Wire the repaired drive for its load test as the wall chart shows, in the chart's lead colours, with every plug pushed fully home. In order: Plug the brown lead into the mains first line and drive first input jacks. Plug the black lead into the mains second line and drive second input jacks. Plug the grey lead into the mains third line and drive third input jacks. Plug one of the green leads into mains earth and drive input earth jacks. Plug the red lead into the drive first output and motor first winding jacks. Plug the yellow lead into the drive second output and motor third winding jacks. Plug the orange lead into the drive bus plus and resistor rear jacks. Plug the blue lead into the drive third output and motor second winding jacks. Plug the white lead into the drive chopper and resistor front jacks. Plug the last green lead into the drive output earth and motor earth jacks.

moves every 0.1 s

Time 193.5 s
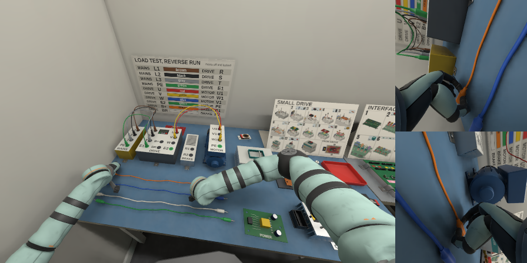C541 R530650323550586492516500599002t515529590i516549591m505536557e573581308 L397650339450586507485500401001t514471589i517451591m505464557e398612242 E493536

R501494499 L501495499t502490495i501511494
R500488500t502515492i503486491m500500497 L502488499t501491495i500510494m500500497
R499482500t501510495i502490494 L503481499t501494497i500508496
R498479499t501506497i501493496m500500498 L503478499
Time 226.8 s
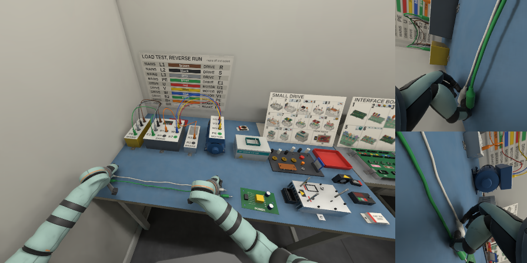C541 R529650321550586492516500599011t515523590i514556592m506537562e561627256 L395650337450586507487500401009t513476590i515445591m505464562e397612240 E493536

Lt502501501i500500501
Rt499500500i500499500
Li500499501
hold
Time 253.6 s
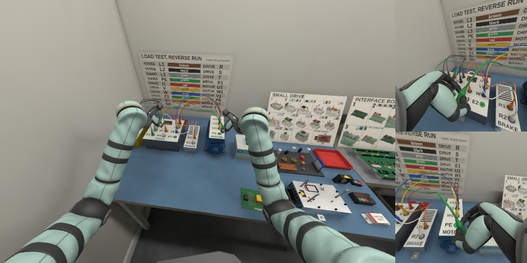C541 R529593364441577524549511586001t514529589i516548591m506538553e565611285 L462591369550579534563493422001t515470589i515451591m505462552e430600281 E493536

R499491529502508526500 L525503535505490482500e503484513
R501498526507507521500 L519521531511492484500e499499501
R503508521513506514500 L512539524516494487500e495514489
R503518513517504507500 L504546514520497491500e494522480
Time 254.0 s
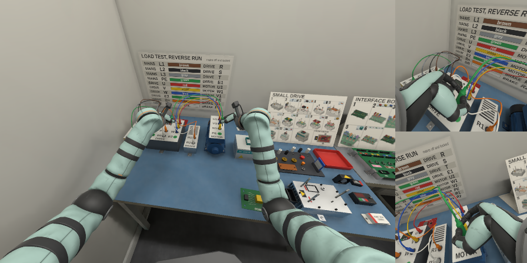C541 R529592376423552537553519583001t514529589i516548591m506538553e565612284 L472600384562560551570488429001t515470589i515451591m505462552e430599282 E493536

R502525506519502501500 L499545505521499495500e496525477
R500525501517501499500 L498537500519500497500
R500521498513501499500 L499527498514500498500
R500512498508500499500t502514494i503485490 L500513498508500499500
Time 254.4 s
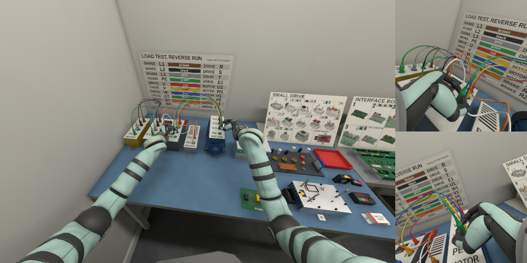C541 R530602379424541550555499584001t514529589i516548591m506538553e568619274 L472615386565541565570502429001t515470589i515451591m505462552e431608274 E493536

R500504499503500500500t501509497i502489493m500500499 L500504499t501487494i503514491
Rt501505499i501492495 Lt501492497i502510494
Lt501494498i502509495
Rt501506498
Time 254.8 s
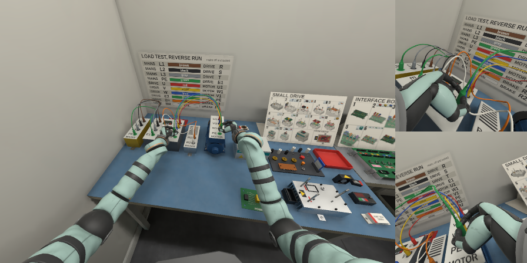C541 R530603379424539551555497584002t514528590i515548591m506538552e569620272 L472617386565539566570504429001t515471590i515451591m505462552e431609273 E493536

Rt501507497 L499498498t501493497
hold
hold
hold
R499498499
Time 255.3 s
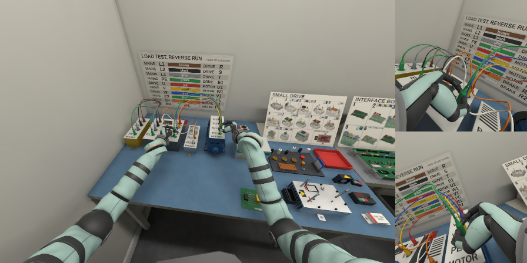C541 R530603379424539551555497584003t514528590i515548591m506538552e569620272 L472617386565539566570504429002t515471590i516451591m505462552e431609273 E493536

hold
hold
hold
hold
hold
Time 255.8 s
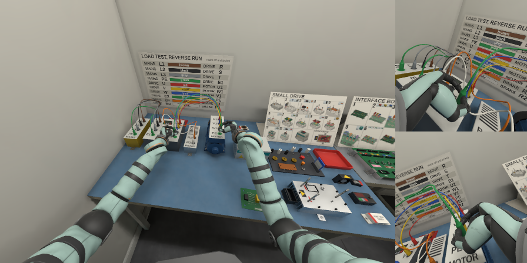C541 R530603379424539551555497584003t514528590i515548591m506538552e568620272 L472617386565539566570504429002t515471590i516451591m505462552e431609273 E493536

R499500499500500501500 L500501499500500499500
R499503499501500502500 L500505499499500498500
R500506498501500503500 L500508499499500497500
R500507498501500504500e507501497 L500509499500500496500
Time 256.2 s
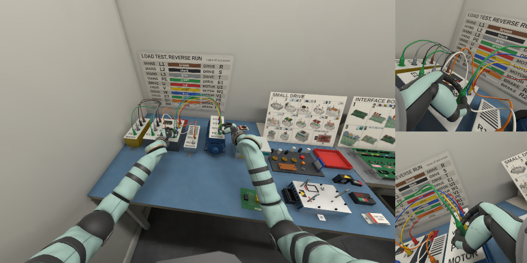C541 R530605379422536551555499584003t514528590i515548591m506538552e568620271 L472620386566537565570501429002t515471590i516451591m505462552e432609273 E493536

R500506499501500503500 L500507499
R500505499 L500505499
R499504499 L499503499
R499503499 L499503499
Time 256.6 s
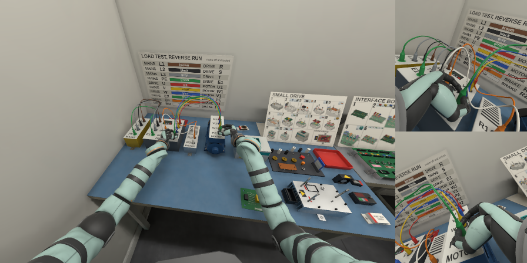C541 R530608379421534552555499584003t514528590i515548591m506538552e570621270 L472622386566536565570500429002t515471590i516451591m505462552e433610272 E493536

R500502499 L500502499499500500500
Lt501491496
Rt501508497 Lt501489495i501511493
Rt501510495i502490493m500500501 Lt501487494i502513492
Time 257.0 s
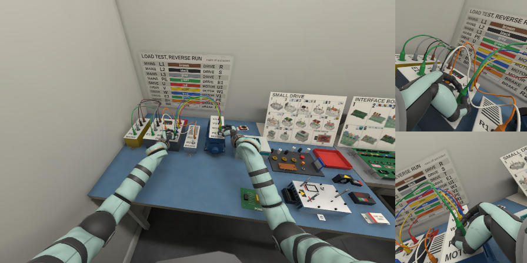C541 R530609379422534552555499584003t514528590i515548591m506538552e570621270 L472623387566537565570500429002t516471590i519452591m505462552e433610273 E493536

Rt502512494i503488492 Lt501486493i501514491
Rt502514493i503487491 Lt501484491i499515490
Rt501512495i500489493 Lt503482490i503516488
Rt501510496i502490494m500500499
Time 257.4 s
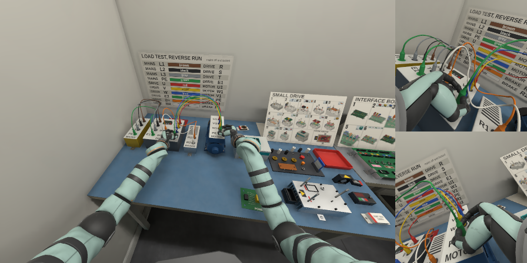C541 R530609379422534552555499584002t514528590i516548591m506538553e570621270 L472623387567537565570500429001t515470590i516451591m505462552e433610273 E493536

Rt502511495i503489493 Lt503483491
Rt502513494i503487492
Rt502514493i503486491
Rt503519489i504482486m500500501 Lt504480488i505519485
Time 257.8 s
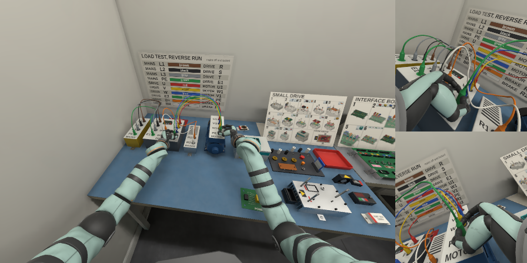C541 R530609379422534552555499584002t514528590i516548591m506538552e570621270 L472623387566537565570500429001t515470590i515451591m505462552e433610273 E493536

R499500499498500498500t503521488i505481485 L499501498498500501500t504479487i505520484
R499502499497500497500t504522487i505480484 L499503499497500501500
R500504499497500496500 L499505499496500501500
R500506499t503521488 L499507499497500501500
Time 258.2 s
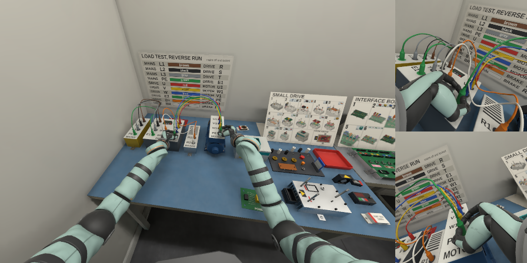C541 R530610379423539550555499584001t515530589i516548591m506538553e570620271 L472624387566540563570498429001t515470589i516451591m505462552e433609273 E493536

R500507499 L499508499
R501509499 L499511499
R501512500499500499500 L499514499
R501514501t503520487i505479485 L498514500i504520485
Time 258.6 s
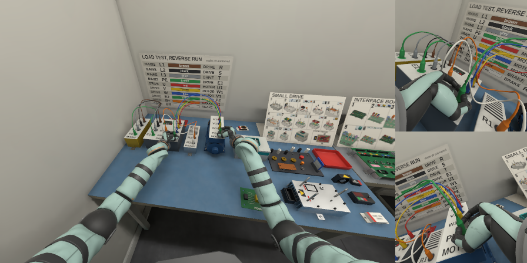C541 R529613380423540550554499584000t516530589i516548591m506538553e570621272 L472627388566540563570498428000t518469589i516451591m505462552e434609275 E493536

R502513501 L498513501
R502510500 L497510499
Rt500519489i504480485 L496509499t500481488i504518488
R502505500t499509496i502489494 L496505498t499491495i501510495
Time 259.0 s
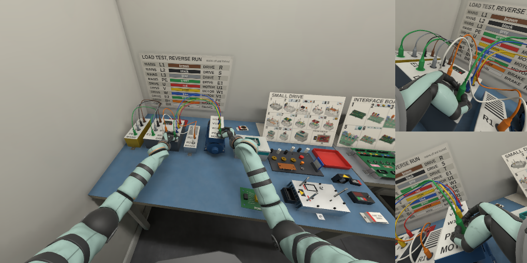C541 R529613381423540550554498584000t519531588i516549592m506538553e570621272 L473628389566541563570499428000t519469589i516452590m505462552e435609276 E493536

R501498499t499500500i500499500 L497498497t499500500i500501500e492501498
R501495499t499499500i499500500 L497496497t500501500i501500500e493500498
Rt499499500i499501500 Lt500501499i500499499
Rt500499500i500501499 Lt500501499i500499499
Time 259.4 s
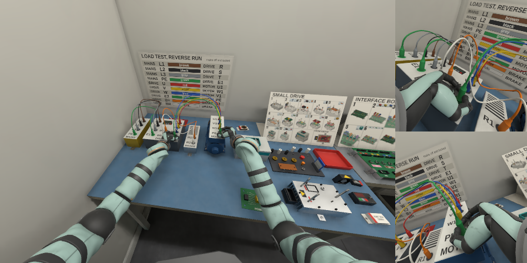C541 R530613379424541550554499584004t518528589i515550592m506538553e570621270 L472627387566541563570498429003t519472590i516450591m505462552e433609273 E493536

Rt500498501i500503499 L499497497t500502499i500497499
Rt500496500i500504499 Lt500503500i500497499
Lt500503500i500497499
Rt499498500i500503500m500499502
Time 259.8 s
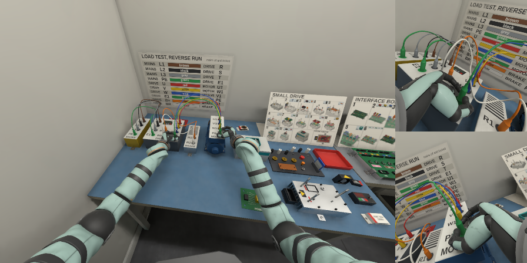C541 R530612379423540550554499584009t518524589i515554591m506538553e570621270 L472627387566541563570498429008t519475589i516447590m505462552e433609273 E493536

Rt498500500m500499505 Lt498501501i499498501m500501504
Rt498500501m500498506 Lt497501501m500502506
Rt498500501m500499506 Lt497501501m500501506
Rt498499501i499500500m500500505 Lt497501501i499499501m500500505
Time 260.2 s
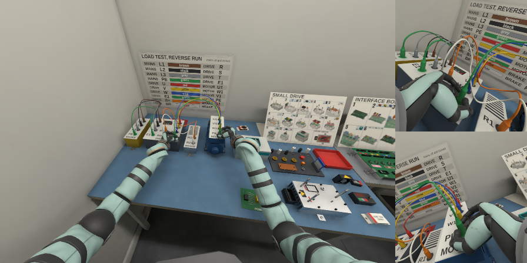C541 R530612379423540550554499584009t516524590i515555592m506536560e570621270 L472627387566541563570498429009t516476590i515445591m505464558e433609273 E493536

Lt498501500m500499504
Lm500500504
L499496499
L499493498502500499500
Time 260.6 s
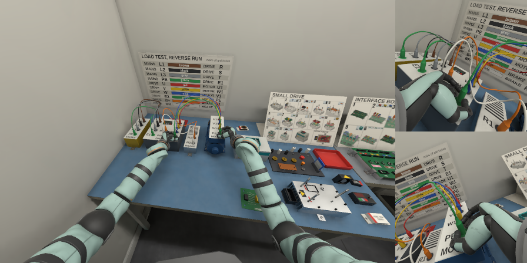C541 R530612379423540550554499584010t514524590i514555592m506536562e570621270 L472626387566541563570498429010t515476590i514445592m505464562e433609273 E493536

L499490498503500499500
L500487498504500498500
L500486498504500498500
L499488498503500499500
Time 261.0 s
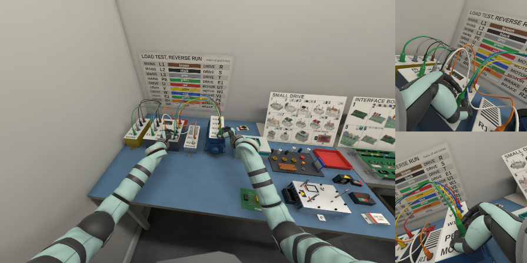C541 R530612379423540550554499584010t514524590i514555592m506536562e570621270 L472621386567536565570500429010t515477590i514445592m505464562e432610272 E493536

L499492498502500499500
hold
L500498499
hold
Li500501500
L499499499t500499500
L499499500t500494498i501506497m500500499
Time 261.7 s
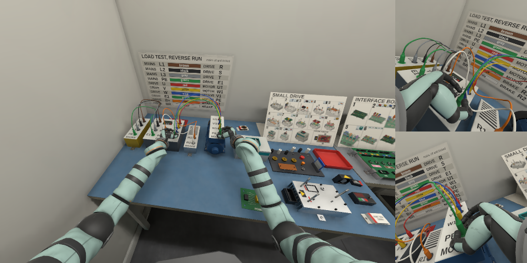C541 R530612379423540550554499584010t514524590i514555592m506536562e570621270 L472620386567534566570500429010t515477590i514445592m505464562e432610272 E493536

L499499500t500498500i500503500m500499500
L499500499t500496500i500505500
Lt500498501i500503501
Li500504501
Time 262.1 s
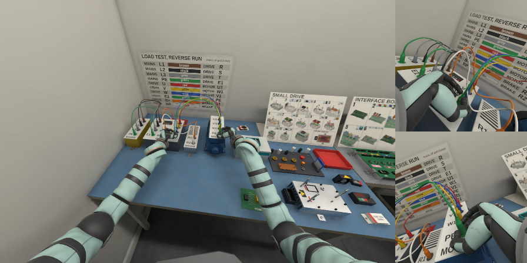C541 R530612379423540550554499584010t514524590i514555592m506536562e570621270 L471621386567534566570500429004t515473590i515449591m506463562e432610272 E493536

L500498499t500498500i501505500
Lt500497500i501505500
Lt500497500i501505499
Lt500501500i500501500
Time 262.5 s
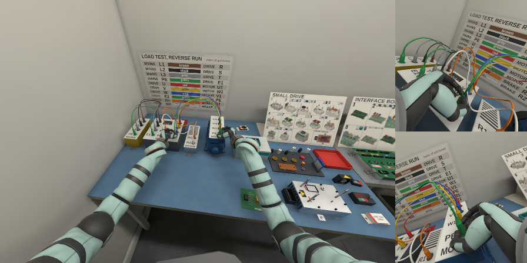C541 R530612379423540550554499584010t514524590i514555592m506536562e570621270 L472620387567534566570500429000t515471591i516454592m506463562e432610272 E493536

Lt501494496i501507495m500500499
Lt502486492i503514491m500500497
Lt503481489i504517487
Lt501486493i503513492m500500497
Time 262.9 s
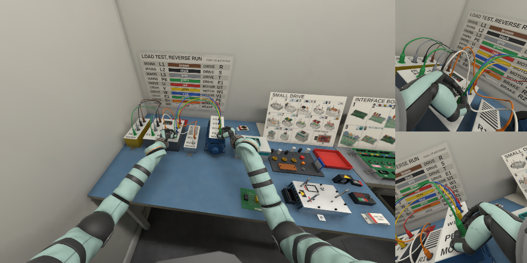C541 R530612379423540550554499584010t514524590i514555592m506536562e570621270 L472620387567534566570500429000t515470590i516455592m506463561e432610272 E493536

Lt501487493m500500497
L499500498
Lt501487493i503513491m500500497
L499502499t501486492i503514490
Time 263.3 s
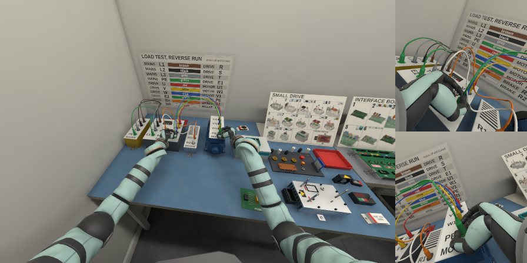C541 R530612379423540550554499584010t514524590i514555592m506536562e570621270 L472620387567534566570500429000t515469590i516456592m506463557e432610272 E493536

L499503499t502484491i504516489m500500497
L499504499t502483489i504517487
L499506499m500500498
L499509500m500499498
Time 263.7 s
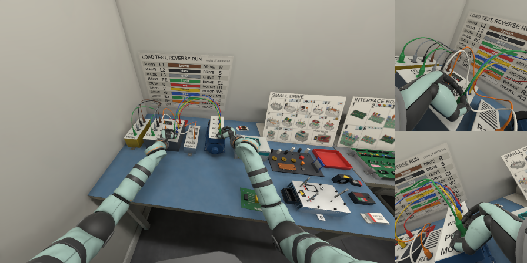C541 R530612379423540550554499584010t514524590i514555592m506536562e570621271 L472621387567534566570500428000t515469590i516456592m506463554e432610273 E493536

L498512500
R499499500 L498511500
L498512499
R499499500 L498515499
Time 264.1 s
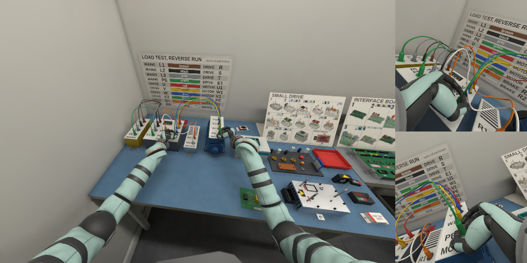C541 R529612380423540550554499584010t514524590i514555592m506536562e569621272 L471622388567533566570501428000t516469589i516456591m506462553e433610274 E493536

L498516500
hold
hold
L497515499i503516489
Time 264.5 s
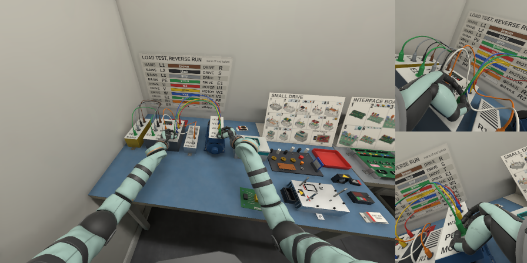C541 R529612380423540550554499584010t514524590i514555592m506536562e569621272 L471622389568533566570501428000t516469589i516456591m506462553e433610275 E493536

L498510498t501485492i503514491m500501501
L499504497t500492497i501506496m500501504
L499503497t499504501i499492500m500501507
Lt498508501i498489500m500500505
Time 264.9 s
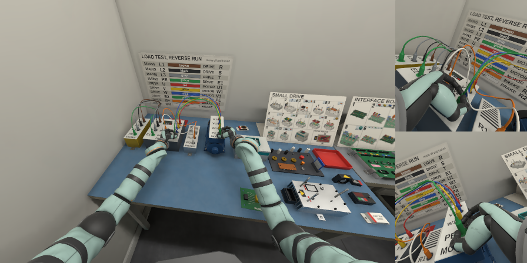C541 R530613379423540550554499584010t514524590i514555592m506536562e570621271 L472622387567534566570500428000t516469589i517454591m506463556e433610273 E493536

Lt498509501i498488500m499500505
Lt497507501m500500504
Lt499503500i499498500
Lt500500501m500500502
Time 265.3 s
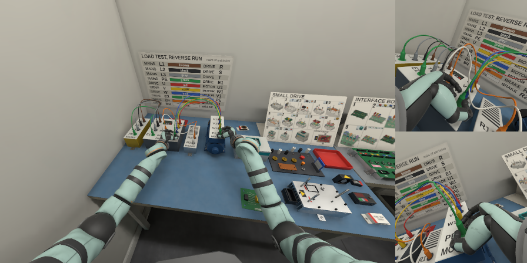C541 R530612379423540550554499584010t514524590i514555592m506536562e570621270 L472623386567534566570500429013t514478591i514443591m505463562e433611271 E493536

Lt501499500i500501500
hold
hold
hold
R508493487t500497500i500503500 L492494484t499503500i499497500e486507489
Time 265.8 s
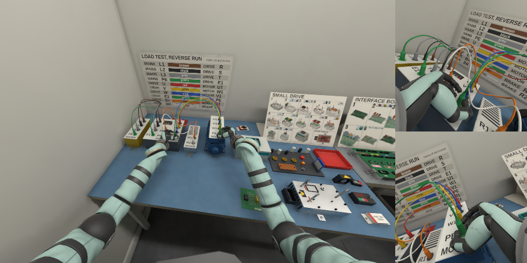C541 R530612378423540550554499584010t514523590i514555592m506536562e570621270 L471623386567534566570500429011t515477591i514444591m505463563e433611271 E493536

R516488473t499494500i499506500 L484488466501499500500t499505500i499495500e475515474
R516485459500501500500 L482485452
R513484450 L482485446501498500500
R513485450500501501500t500499500i500501500 L479487452501497499500t500501500
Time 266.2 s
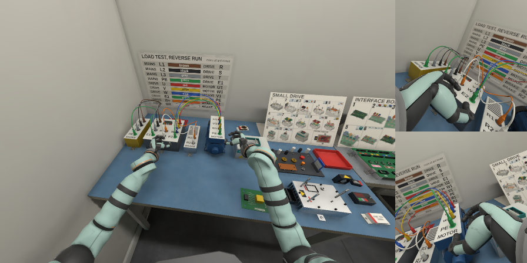C541 R536607363424541551556499583018t514518590i514561592m506536562e574625258 L464618368565534567572501430018t514482591i514439591m505463563e423619256 E493536

R513487456 L477488464501496499500e483509468
R510491467 L480491476e486504478
R508493477500500500500 L484493485500498500500e490503485
R504496488 L491496492e495501493
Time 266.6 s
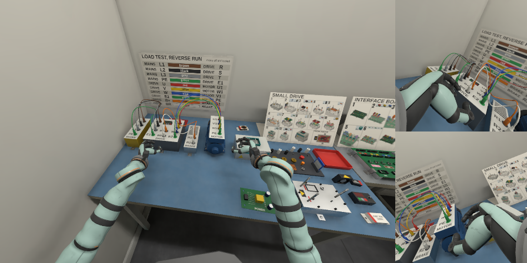C541 R542603348424540552557500582018t514518590i514561592m506536562e578627246 L455614356563533571575501434018t514482591i514439591m505463563e418621245 E493536

R501498495 Le499500498
hold
hold
hold
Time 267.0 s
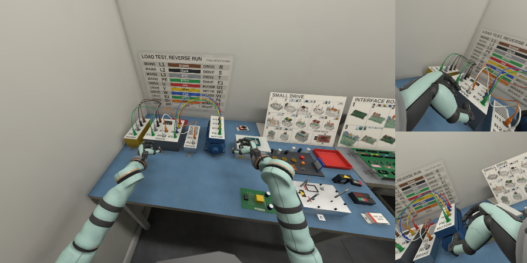C541 R541603347424540552556500583018t514518590i514561592m506536562e578627245 L455614356562533571575501434018t514482591i514439591m505463563e417622245 E493536

hold
hold
hold
hold
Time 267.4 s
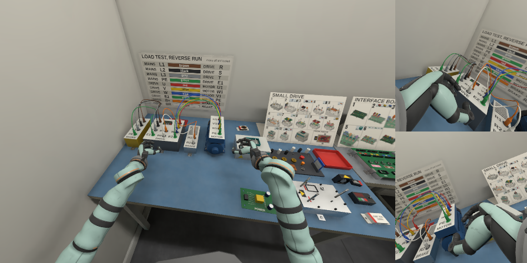C541 R541603347424540552556500583018t514518590i514561592m506536562e578627245 L455614356562533571575501434018t514482591i514439591m505463563e417622245 E493536

done
